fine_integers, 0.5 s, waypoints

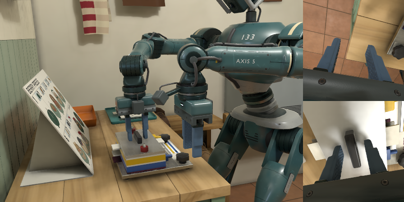R 565 18 85, -1 1 -100, -95 31 1, 36. L 554 251 117, 0 -1 -100, -31 -95 1, 43. Base. Camera 977 726 381, -54 -81 -23, -83 56 -4
56479,1839,8489,18449,-25416,-273,3628,55416,25059,11712,30952,-4984,23,4332,0,0,0

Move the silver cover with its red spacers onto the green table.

56547,1972,8525,18161,-25631,-270,149,55415,25057,11712,30953,-5055,34,4332,-13,-8,-4
